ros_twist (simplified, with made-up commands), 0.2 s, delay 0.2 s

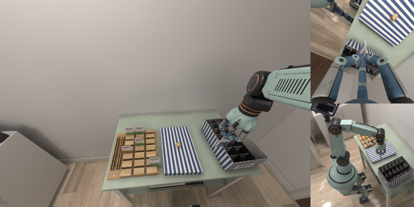R 296 -137 222, 0 1 -100, 100 2 0, 0, tips 0 -8 147, 6 4 146, -6 4 146. Base. Camera 62 203 622, 77 -6 -64, -8 -100 0

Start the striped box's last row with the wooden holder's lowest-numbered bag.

twist: {linear: {x: -0.028, y: -0.267, z: -0.002}, angular: {x: 0.01, y: 0.02, z: 0.04}}
gripper: {position: 0.000}
thumb: {thumb_x: 0.000, thumb_y: 0.000, thumb_z: 0.000}
index: {index_x: 0.000, index_y: 0.000, index_z: 0.000}
middle: {middle_x: 0.000, middle_y: 0.000, middle_z: 0.000}
cmd_vel: {linear: {x: 0.000, y: 0.000}, angular: {z: 0.00}}
